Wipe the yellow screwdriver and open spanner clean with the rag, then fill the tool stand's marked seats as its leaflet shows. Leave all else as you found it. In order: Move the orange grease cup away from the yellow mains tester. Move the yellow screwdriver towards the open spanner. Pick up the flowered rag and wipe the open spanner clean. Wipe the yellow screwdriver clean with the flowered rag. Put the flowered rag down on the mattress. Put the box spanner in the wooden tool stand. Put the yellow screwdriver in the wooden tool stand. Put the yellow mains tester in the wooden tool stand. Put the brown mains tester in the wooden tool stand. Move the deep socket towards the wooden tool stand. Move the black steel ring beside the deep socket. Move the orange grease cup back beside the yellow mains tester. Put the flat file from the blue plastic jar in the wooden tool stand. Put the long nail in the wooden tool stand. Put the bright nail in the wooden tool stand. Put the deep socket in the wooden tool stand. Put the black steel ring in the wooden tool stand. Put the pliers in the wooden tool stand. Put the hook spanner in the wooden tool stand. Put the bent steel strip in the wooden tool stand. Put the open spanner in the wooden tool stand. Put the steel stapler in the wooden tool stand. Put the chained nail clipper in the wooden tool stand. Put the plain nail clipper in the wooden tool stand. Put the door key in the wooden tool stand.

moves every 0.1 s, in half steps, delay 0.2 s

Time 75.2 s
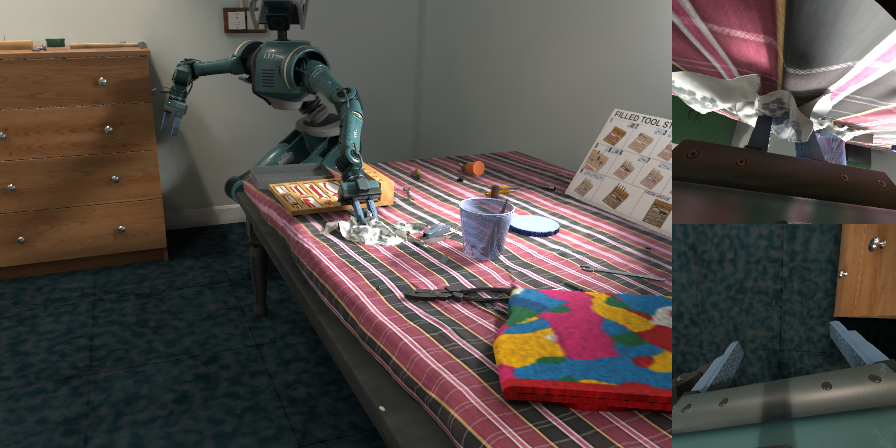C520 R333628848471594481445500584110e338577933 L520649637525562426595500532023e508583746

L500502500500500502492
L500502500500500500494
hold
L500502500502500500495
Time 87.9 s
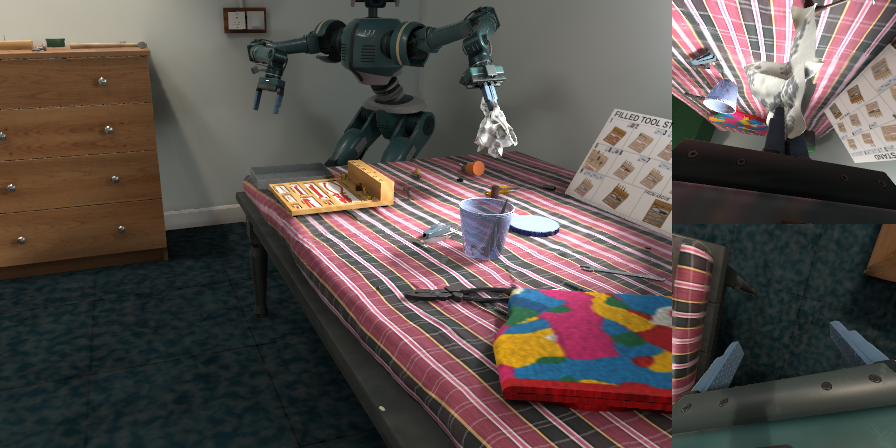C520 R429608854476594475428500569110e415557938 L615582701519580444596496528002e627522802

hold
hold
hold
hold
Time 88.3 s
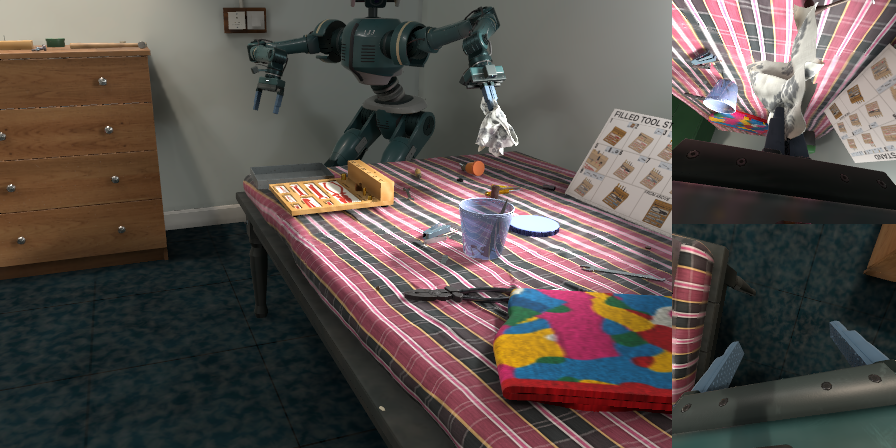C520 R429608854476594475428500569110e415557938 L615582701519580444596496528002e627522802

hold
hold
hold
hold
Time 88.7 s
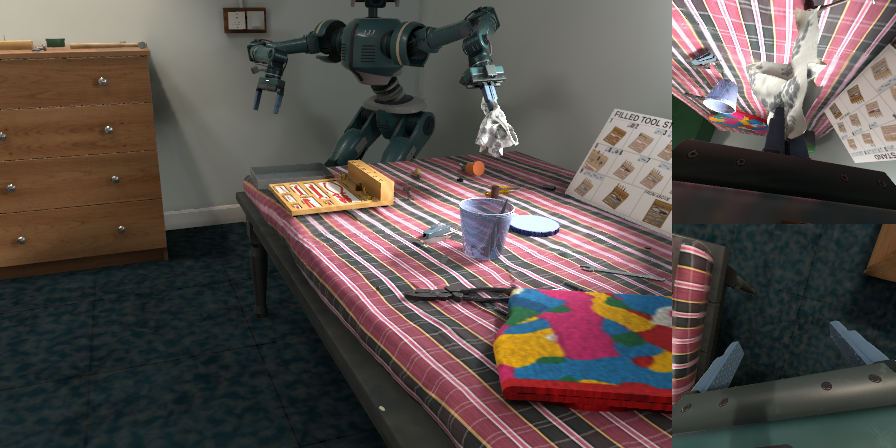C520 R429608854476594475428500569110e415557938 L615582701519580444596496528002e627522802

hold
hold
hold
hold
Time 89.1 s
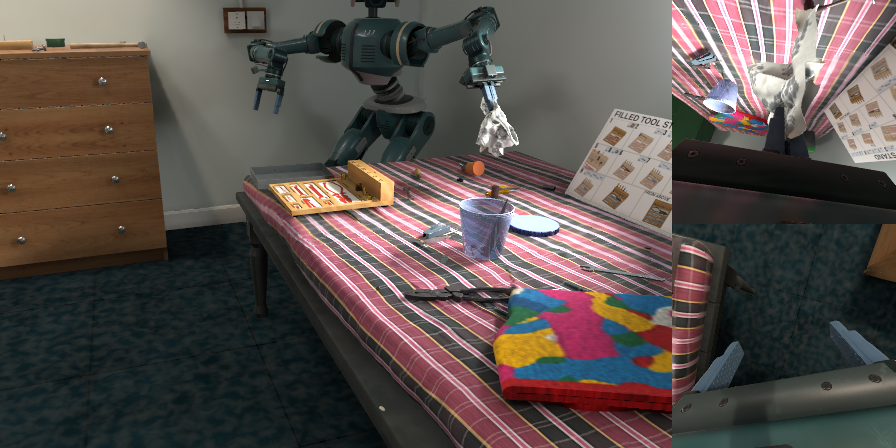C520 R429608854476594475428500569110e415557938 L615582701519580444596496528002e627522802

hold
hold
hold
hold
